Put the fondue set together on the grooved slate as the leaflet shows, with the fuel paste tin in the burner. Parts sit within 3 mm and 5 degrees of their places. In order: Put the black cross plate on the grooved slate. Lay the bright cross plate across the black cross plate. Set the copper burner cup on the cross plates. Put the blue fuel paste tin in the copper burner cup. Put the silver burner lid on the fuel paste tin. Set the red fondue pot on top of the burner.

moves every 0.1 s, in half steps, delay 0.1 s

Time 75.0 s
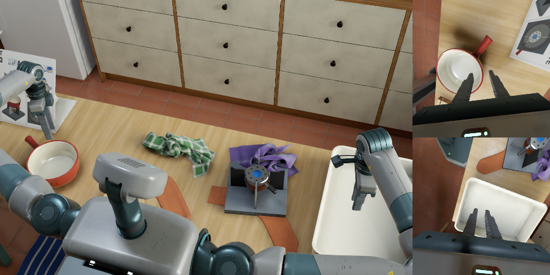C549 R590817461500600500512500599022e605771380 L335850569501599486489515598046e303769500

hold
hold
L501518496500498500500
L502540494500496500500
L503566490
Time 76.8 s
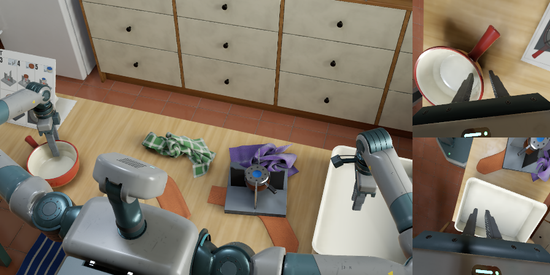C549 R590817461500600500513500599022e605771380 L336871566502599485487515598045e303778501

L499498498500500500486
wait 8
L502480499500504500500
L509458498500510500500
L530430496500522500500
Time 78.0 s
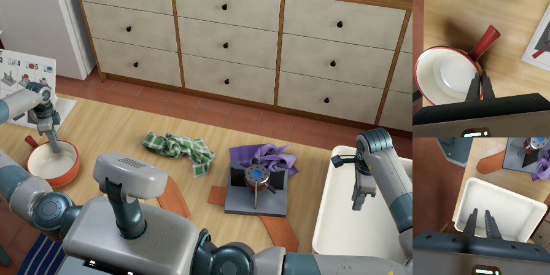C549 R590817461500600500513500599022e605771380 L336871566502599485487515598008e303778501

L555410491498530499500
L583404487496534499500
L598416485496534501500
L599438483496536501500e542468543
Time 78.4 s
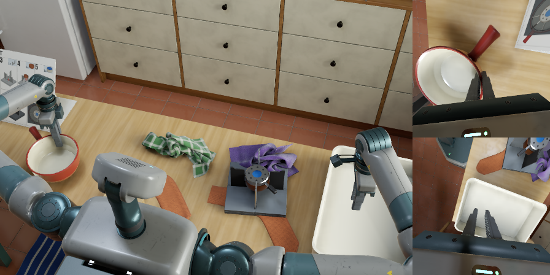C549 R590817461500600500512500599022e605771380 L343860565500599487502513599008e303775501

L591458481494540500500e543472544
L590470478496544501500e549474548
L595474476496546501500e552476549
L606474473495546503500e560476553
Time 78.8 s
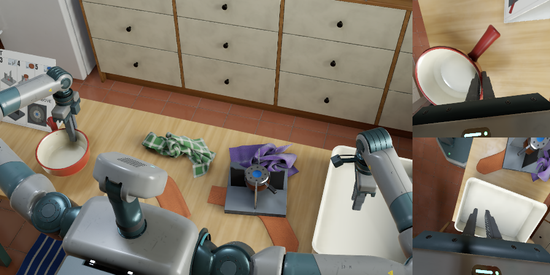C549 R590817461500600500513500599022e605771380 L359852563497599488525513596008e308770506

L615476471495544503500e569476558
L622476469493542502500e574476559
L623476465493540502500e579474558
L621476462495540503500e585476558
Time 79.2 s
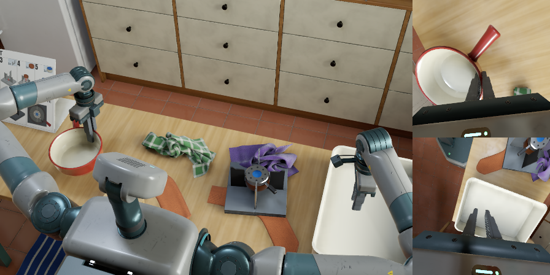C549 R590817461500600500513500599022e605771380 L378849559493599489549513586008e317767514

L619478462497540503500e591478558
L620478460497542503500e594476555
L620478460497542503500e599474552
L621478458497542503500e604474549
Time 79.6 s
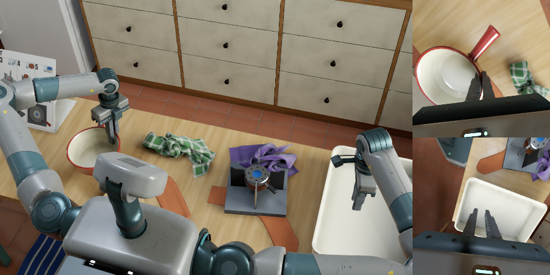C549 R590817461500600500512500599022e605771380 L399847554491599490568513572008e330763523

L619476458497542503500e609478546
L617476455497542503500e610482543
L615476454497542503500e616482538
L616478453497544503500e622480533
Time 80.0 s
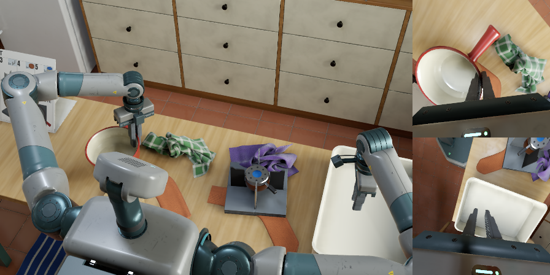C549 R590817461500600500512500599022e605771380 L420844547489599493584513552008e347760530

L616476453499544504500e623478528
L615476450499544504500e629482523
L613476450499544504500e626486518
L613476448499546504500e628488512
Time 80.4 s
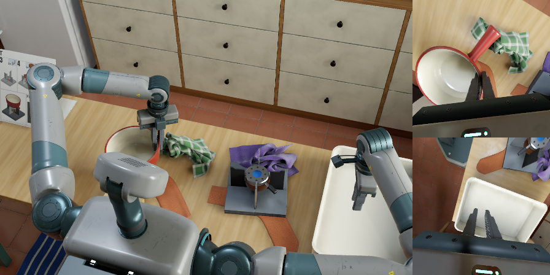C549 R590817461500600500512500599022e605771380 L440842540487599496595513529008e365757535

L611476447499546504500e627488506
L609476446501546504500e627488500
L607476448501546504500e627488493
L605476447501546502500e624490488
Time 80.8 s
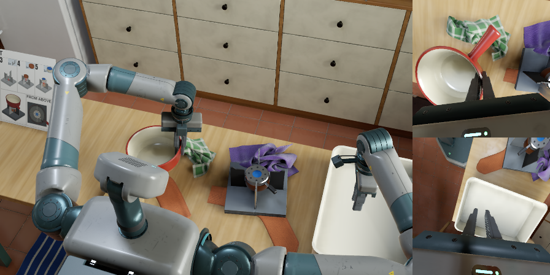C549 R590817461500600500513500599022e605771380 L459839531486599499599514502008e385755537

L603476447501546502500e620490483
L601476448501546502500e619492478
L598476449501546502500e616492473
L596476449501546502500
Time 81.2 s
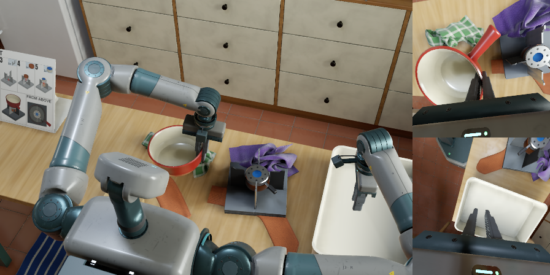C549 R590817461500600500512500599022e605771380 L478836523487599502596513475008e404754535

L596476451503546503500
L591474452503546503500
L591474454503546503500
L588474455503546503500
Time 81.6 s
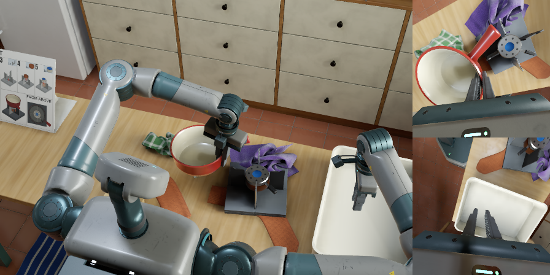C549 R590817461500600500512500599022e605771380 L495833515488599506585513449008e421753531

L586476456504544501500
L583476458504544501500
L578478460504544501500
L563480464504546501500
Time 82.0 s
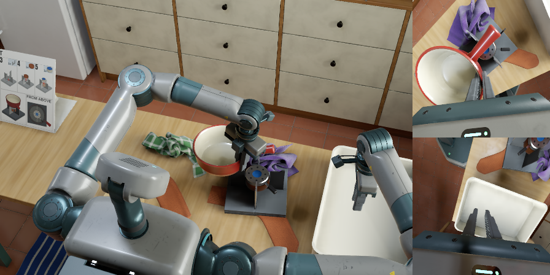C549 R591817461500600500512500599022e605771380 L510831508490599508568513428008e435753524

L547482468504546501500
L533486474506544500500
L530492477506542500500
L540508478506538500500
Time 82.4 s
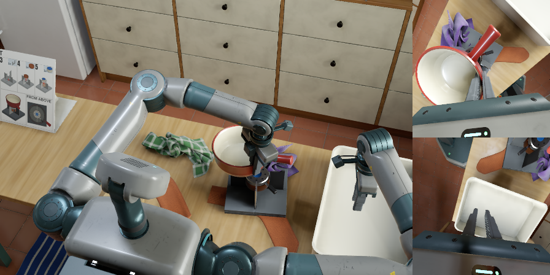C549 R591817461500600500512500599022e605771380 L520829502493599510546512412008e443754520

L550522479504532501500
L540532483504522501500
L521532492504514501500
L503520497
